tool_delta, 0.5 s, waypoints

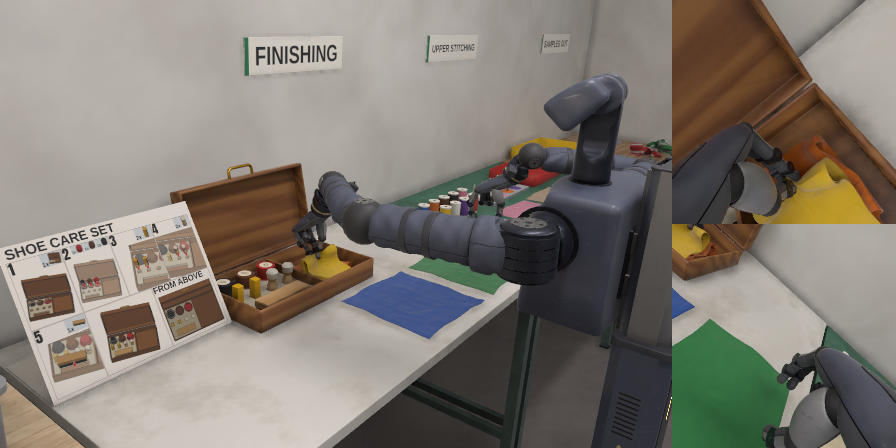R 447 539 1648, -1 100 0, -82 -1 57, 51, tips 15 14 124, 23 80 125, 6 80 125, -10 40 66, -22 39 60. L -39 616 1522, 14 98 -12, 76 -18 -62, 0, tips 14 -38 124, 24 -47 125, 6 -49 126, -10 -43 56, -22 -42 51. Base. Camera 680, 1 33 94, 100 -3 0

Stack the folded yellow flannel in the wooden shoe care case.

R500500500500500500501t500500500i500500500m500500500l500500500 L499463505511500500500t506464481i494517492m497520487r500500500l500500500 B500500500
